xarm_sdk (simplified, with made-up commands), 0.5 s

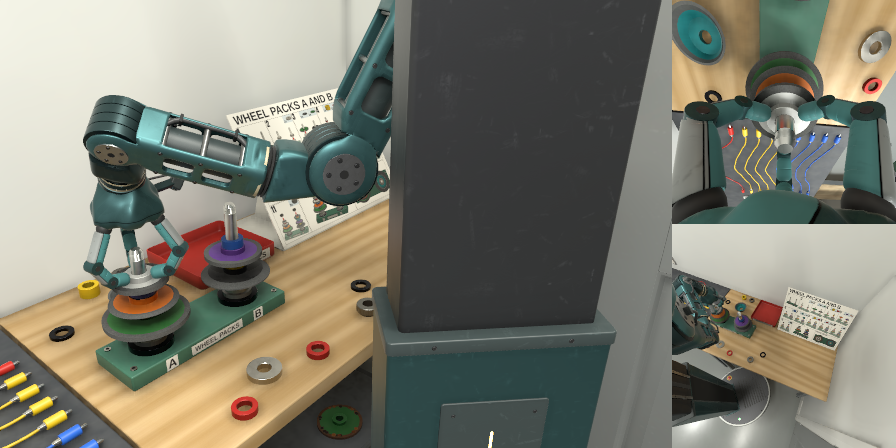R 100 429 138, 0 0 -100, -93 -38 0, 34, tips 0 -25 136, 23 13 136, -22 12 136. Base. Camera -628 198 541, 91 -6 -41, -7 -100 -1
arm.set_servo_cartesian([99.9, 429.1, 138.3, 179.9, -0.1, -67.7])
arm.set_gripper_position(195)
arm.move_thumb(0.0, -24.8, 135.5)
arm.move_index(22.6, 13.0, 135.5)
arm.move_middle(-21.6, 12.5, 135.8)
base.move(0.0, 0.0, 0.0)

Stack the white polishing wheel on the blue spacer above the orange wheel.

arm.set_servo_cartesian([99.8, 428.5, 136.5, 180.0, 0.0, -67.7])
arm.set_gripper_position(118)
arm.move_thumb(0.0, -25.8, 135.6)
arm.move_index(22.6, 13.0, 136.5)
arm.move_middle(-21.6, 12.5, 136.8)
base.move(0.2, 0.0, 0.0)
